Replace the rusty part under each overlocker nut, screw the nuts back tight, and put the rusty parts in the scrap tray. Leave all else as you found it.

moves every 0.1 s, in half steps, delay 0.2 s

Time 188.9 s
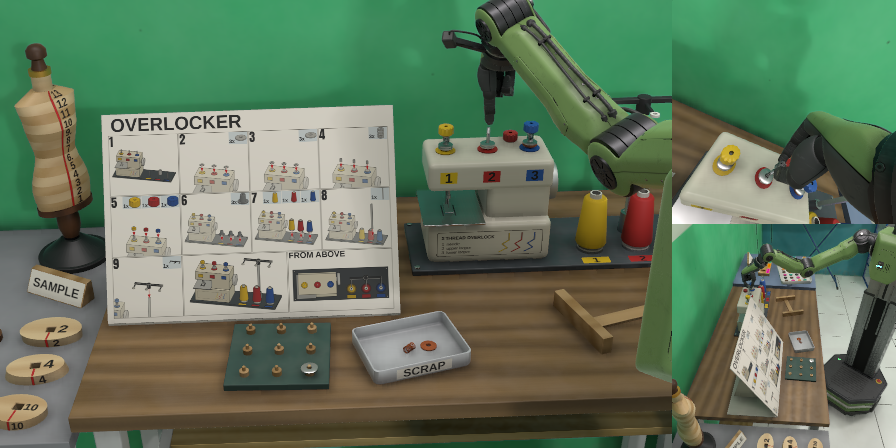C529 R562649607500600500519500598001t515535624i516557625m507545563r490543556e597634528

R500512498500502500500
R500518498
R500520498
R500522498
R500522500500502500500
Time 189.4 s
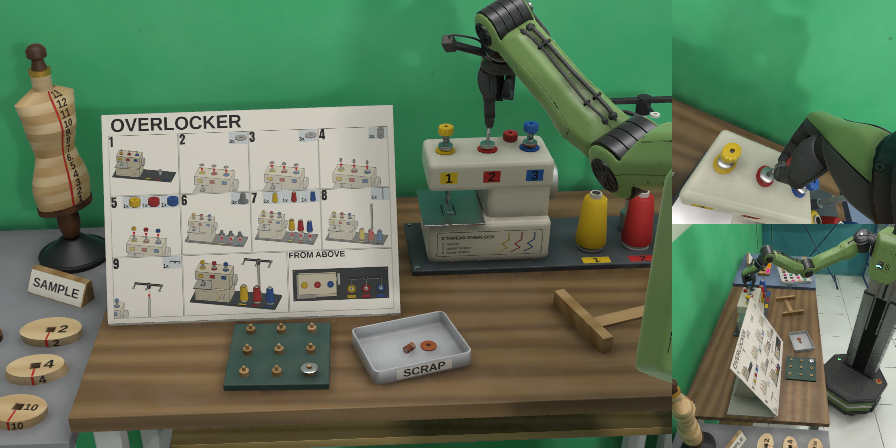C529 R562652606500600500520500598001t515535624i516557625m507545563r490543556e597635528

R500522500
R500520500
R500514500
R500508500
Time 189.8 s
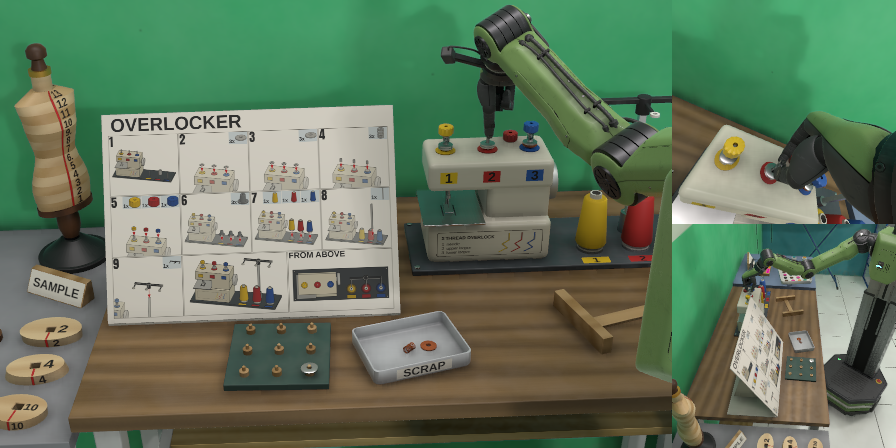C529 R562656606500600500520500598001t515535624i516557625m507545563r490543556e598637527

R500504498
hold
hold
hold
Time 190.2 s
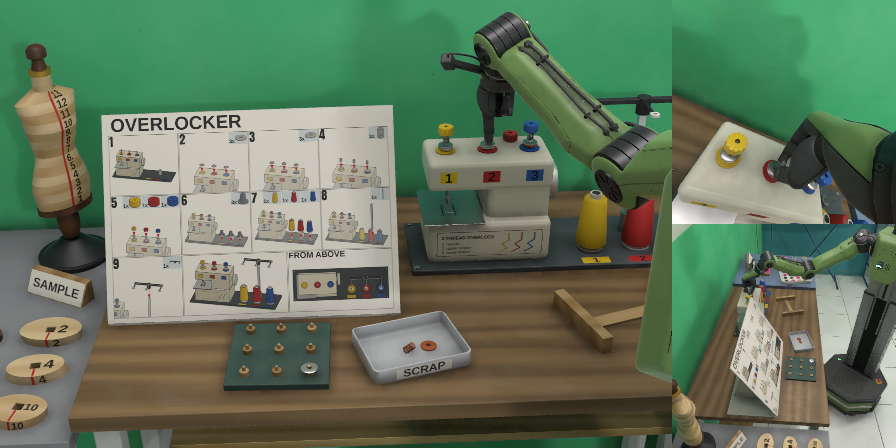C529 R562658606500600500521500598001t515535624i516557625m507545563r490543556e598638526

R500500500t501505499i501496499
Rt501500500i500499500
Rt500498500i500501500
R500500500t500497500i500503500
Rt500496500i500504500
Rt500493500i499509500m500500502r500499502
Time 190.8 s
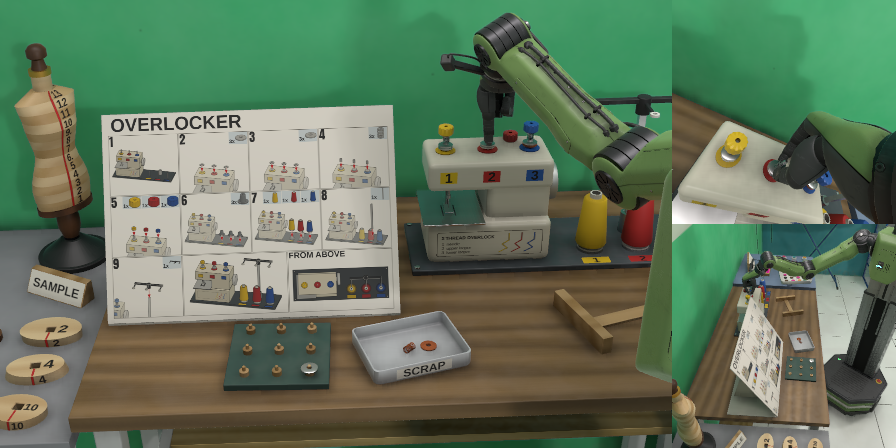C529 R562658606500600500521500598003t515534625i516558626m507545563r490543556e598638526

Rt500489500i499512500m500499505r500499505
Rm500499504r500499505
Rm499499507r500499506
Rm499500506r500499505
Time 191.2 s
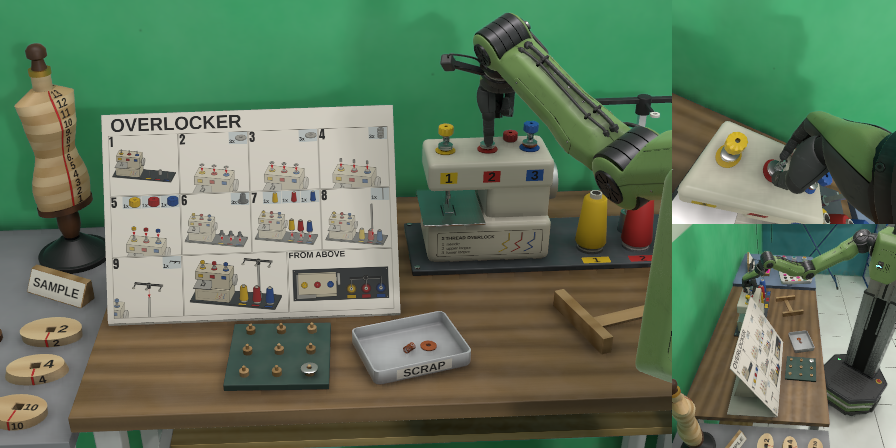C529 R562659606500600500521500598013t515527625i515566626m507544565r490542558e598638526

Rm500500506r500499505
Rm500500502
Rm500500502
hold
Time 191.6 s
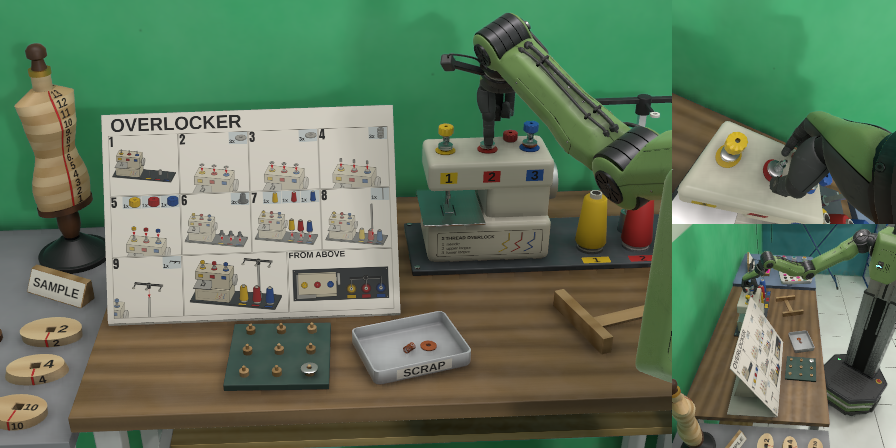C529 R562659606500600500521500598022t515521624i515572626m506543572r490540564e598638526

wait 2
R500494500
R500482500
R502472500
R506466504
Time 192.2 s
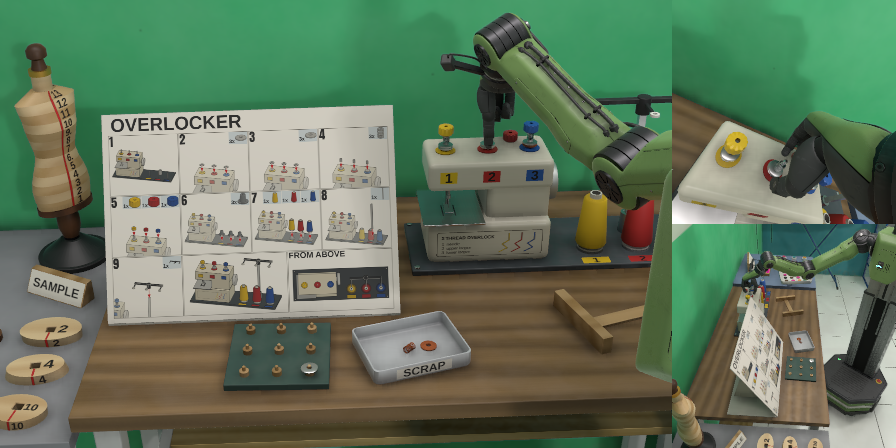C529 R562658606500600500521500598022t515521624i515572626m506543574r490540566e598638526

R519472515500504500500
R540488532500510500500
R550506539500512500500
R546520535500512500500
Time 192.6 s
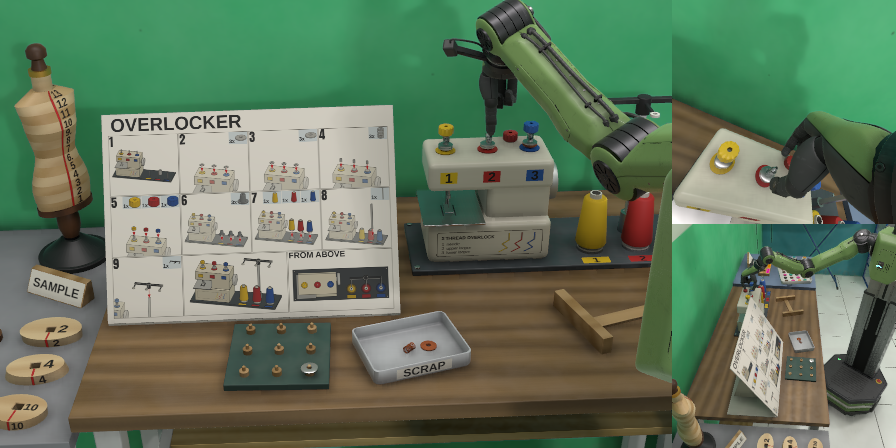C529 R564652608500600500521500598022t515521624i515572626m506543574r490540566e598635528

R531524522500508500500
R513520511
R504510502
hold
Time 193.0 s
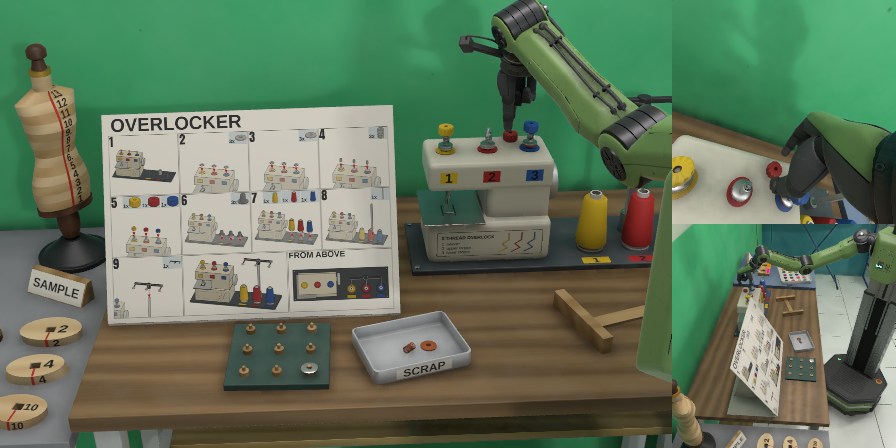C529 R573655615500600499529501596022t515521624i515572626m506543574r490540566e601632530

hold
hold
hold
hold
R498508500
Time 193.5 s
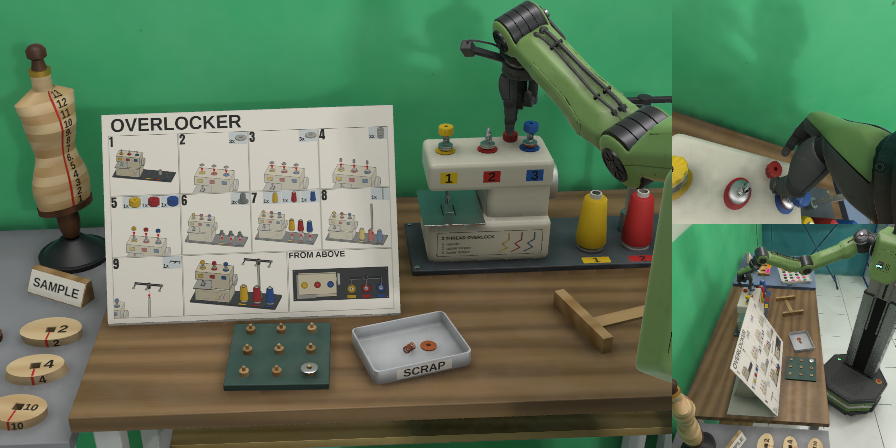C529 R573657615500600500529500596022t515521624i515572626m506543574r490540566e601632530

R498518500
R498524498500502500500
R500522498
R500516500
R500510500
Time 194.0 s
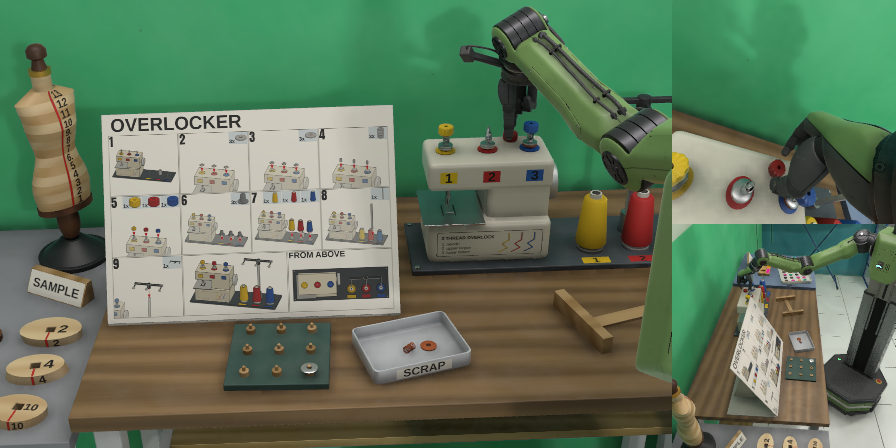C529 R573660615500600500529500596022t515521624i515572626m506543574r490540566e601633529

hold
R498502500
hold
hold
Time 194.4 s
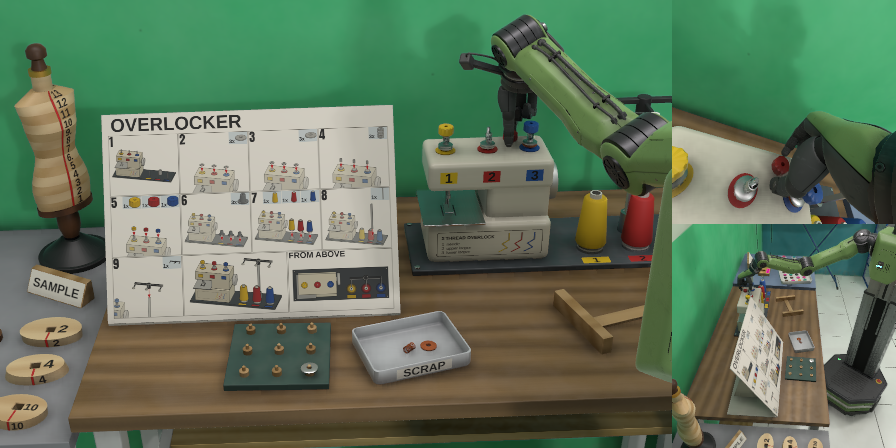C529 R573662615500600500530500595022t515521624i515572626m506543574r490540566e601634529

Rt500504500i500494500
Rt500505500
Rt500505500i500493500
Rt500505500i500492499
Rt500504500i501493500
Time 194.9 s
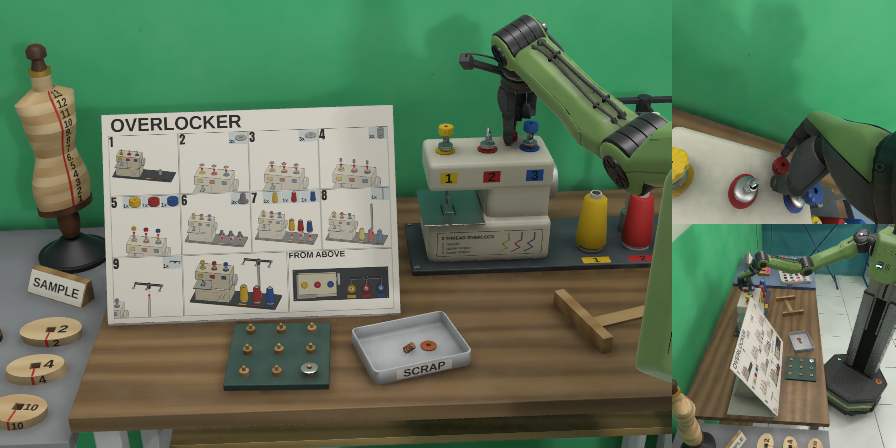C529 R573662615500600500530500595016t515525624i515569626m506543574r490540566e601634529

Rt500504500i501493500
Rt500501499i500497499
Rt500506498i500493497m500500498r500500499
Rt501511497i501490496m500500497r500500497
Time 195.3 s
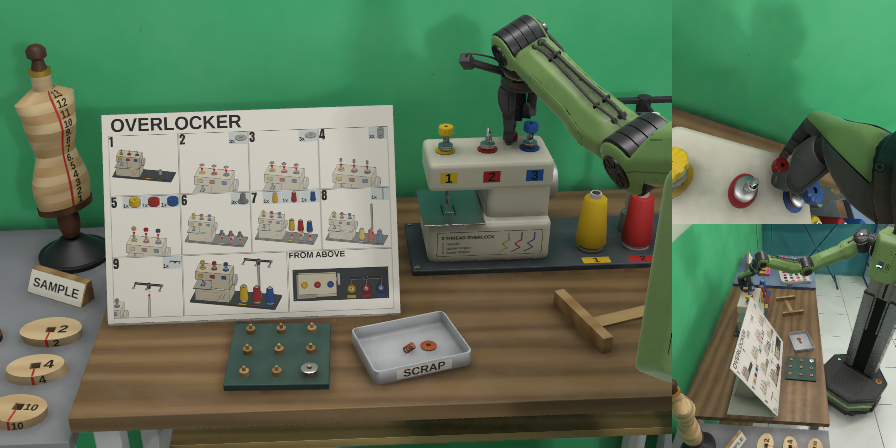C529 R573662615500600500530500595011t515527625i516564627m506543574r490540566e601634529

Rt501513497i502490497
Rm500500497r500500497
Rm500500497r500500497
Rt501511497i501490497m500500497
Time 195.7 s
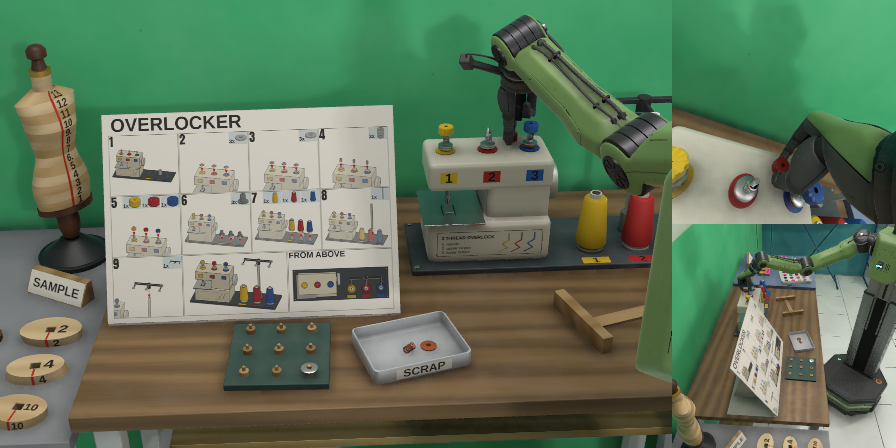C529 R573662615500600500530500595010t515528624i516562625m506543572r490540563e601634529

Rm500500497r500500497
hold
R500498500m500500497r500501497
R500490498
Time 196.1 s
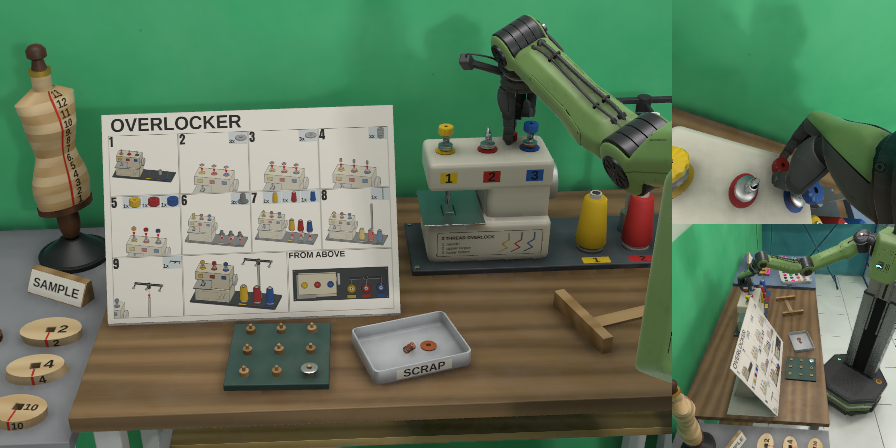C529 R573662615500600500530500595010t515528624i515563625m506544568r490540560e601634529

R498480498m500500497r500501498
R492462494500498500500
R483448487500494500500m500501498r500501498
R467446474500490500500
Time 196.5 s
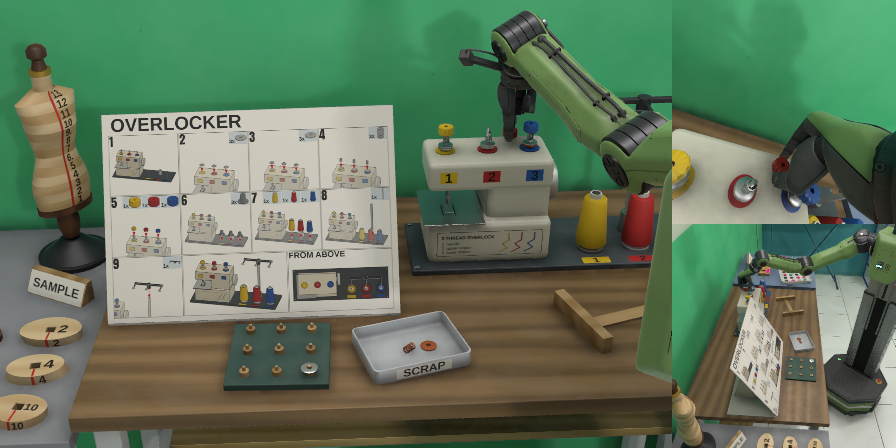C529 R573660615500600500530500595010t515528624i515563625m506544565r490541557e601634529

R454456463500486500500
R456474465500486500500
R465488474500490500500
R481502485
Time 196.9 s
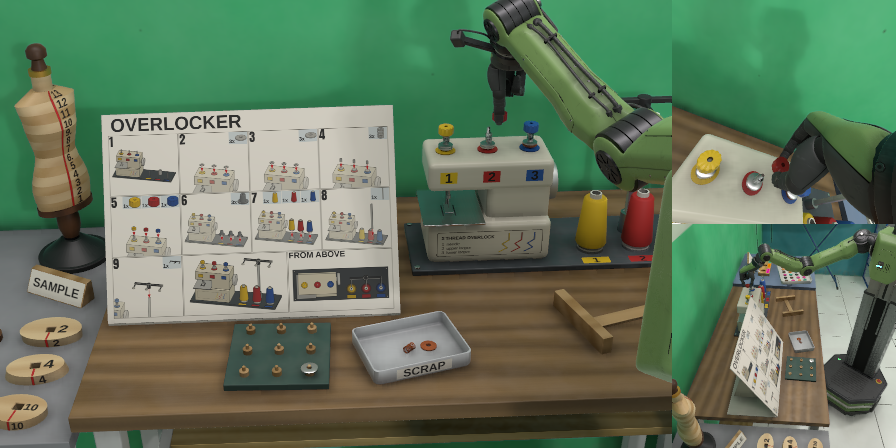C529 R566650609500600500522500597010t515528624i515563625m506545564r490542556e599632529

R490506493
hold
hold
hold
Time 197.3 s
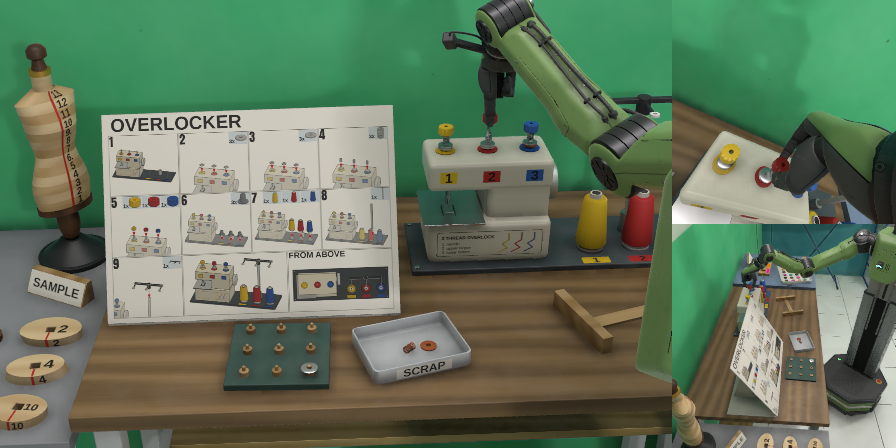C529 R562650606500600500519500598010t515528624i515563625m506545564r490542556e597634528

R498504500500498500500
R496510502
R496516502
R498516500
R500512498
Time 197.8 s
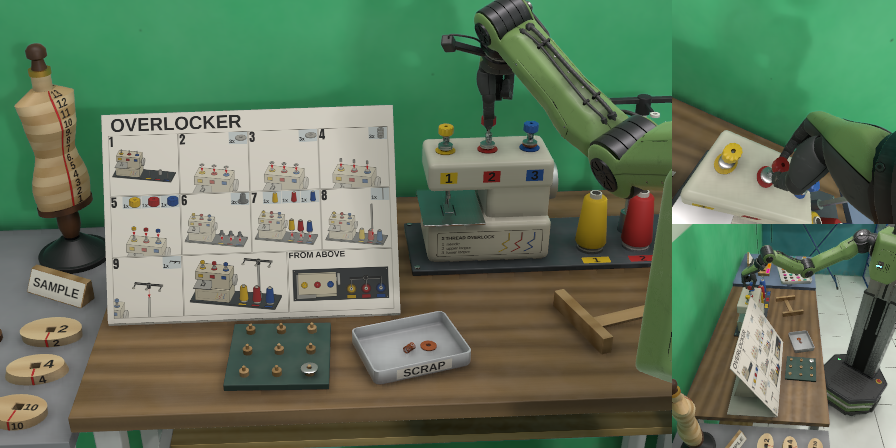C529 R562651607500600500518500598010t515528624i515563625m506545564r490542556e597635528

R500508500
R500504500
hold
hold
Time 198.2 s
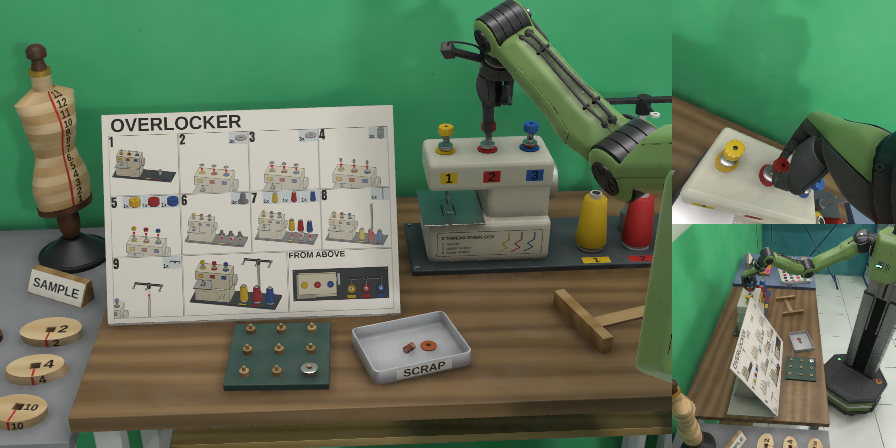C529 R562654607500600500519500598010t515528624i515562625m506545564r490542556e597636527

R500500500500500500500t501508498i501492498m500500499r500501500
Rt500503499i500497499r500501500
Rt500499500i500501500m500500501r500499500
Rt500498500i500502500m500500501r500499500
Rt500497500i500503500
Rt500497500i500503500
Rt500498500i500503500r500500501
Rt501500500i500503500m500498503r500499505
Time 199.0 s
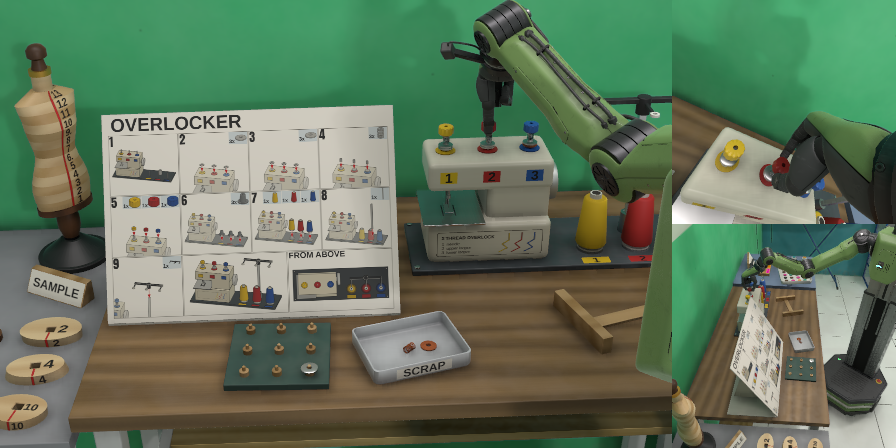C529 R562654607500600500519500598014t515526624i515565625m507545564r490542556e597636527

R496500498m500499507
R481502489500494500500m500499507r500499505
R471504478500492500500m500500506r500499506
R504504472500506500500m500500504
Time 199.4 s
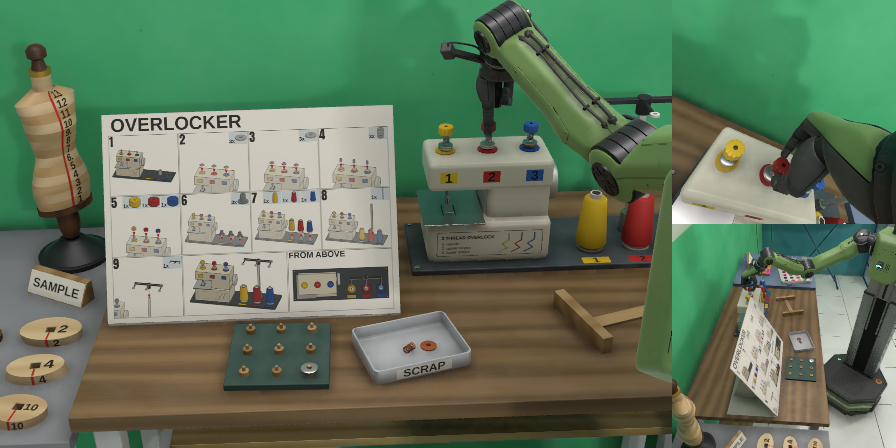C529 R562654607500600500519500598016t515525624i515569625m507543567r490541559e597636527

R545502479500524500500
R555502513
R532500544498504500500i500490499
R481498551500482500500i500496500
